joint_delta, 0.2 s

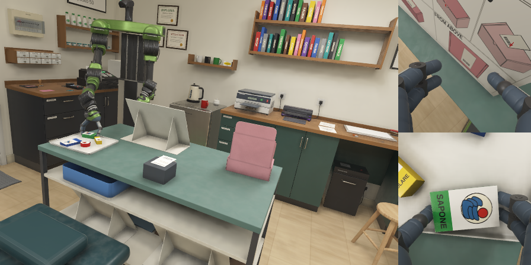R joints -23 43 35 39 -52 89, 712 88 884, 31 0 -95, 1 -100 1, 75, tips 0 -46 145, 12 47 146, -12 47 146. L joints 22 -8 125 27 -90 87, 475 364 992, 35 39 -85, 43 -87 -23, 60, tips 0 39 145, 12 -38 146, -12 -38 147. Torso joints 714. Base. Camera 2095 959 1439, -95 -13 -29, -17 98 12

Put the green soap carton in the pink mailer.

R501500498505502496484t500516498i500485499m500484499 L500500500500500500501t500501500i500500500m500499500 B500500500
